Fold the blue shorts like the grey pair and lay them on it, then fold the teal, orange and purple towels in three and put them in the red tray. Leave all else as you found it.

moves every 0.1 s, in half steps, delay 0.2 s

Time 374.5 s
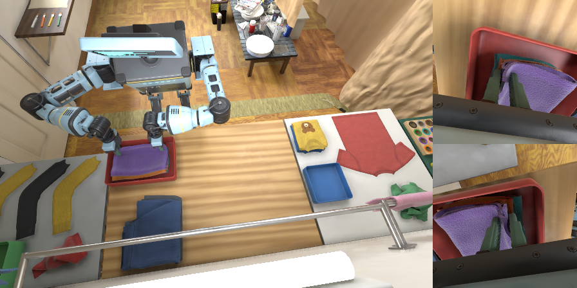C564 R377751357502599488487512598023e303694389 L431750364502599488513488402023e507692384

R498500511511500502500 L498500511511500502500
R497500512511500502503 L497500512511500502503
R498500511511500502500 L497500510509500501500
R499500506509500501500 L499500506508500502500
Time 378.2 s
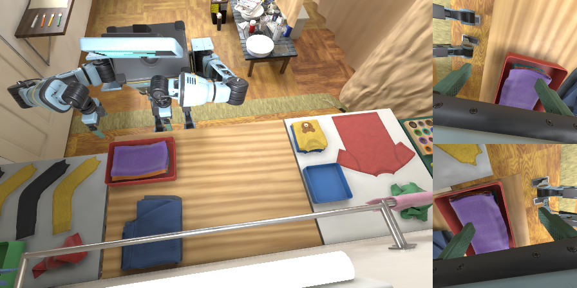C564 R373709373500600500487500599110e302677392 L447709382500600500513500401110e522670394

done
